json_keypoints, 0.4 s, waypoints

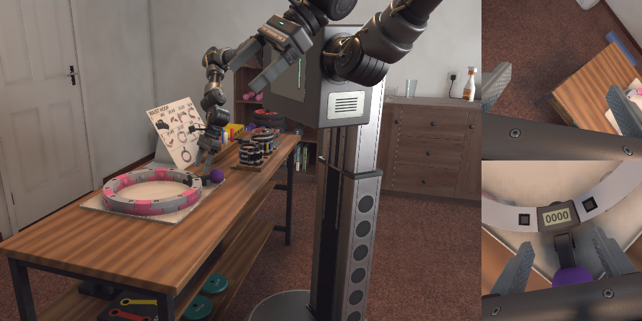R 298 -386 84, 37 6 -93, 16 -99 0, 67. L 419 376 522, 73 -16 -66, -3 -98 21, 110. Base. Camera 698 1062 597, -35 -88 -31, -93 37 0
{"right": {"points": [253.2, -393.5, 194.9, 291.1, -343.1, 83.9, 304.8, -429.2, 83.7]}, "left": {"points": [331.6, 395.4, 601.4, 417.3, 312.2, 535.4, 421.3, 439.3, 508.3]}, "base": [0.0, 0.0, 0.000]}

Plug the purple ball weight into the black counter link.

{"right": {"points": [274.6, -388.3, 258.9, 311.2, -336.5, 147.6, 326.0, -424.9, 147.5]}, "left": {"points": [332.0, 395.8, 601.2, 417.6, 312.5, 535.2, 421.6, 439.5, 508.1]}, "base": [-0.3, 0.0, 0.000]}
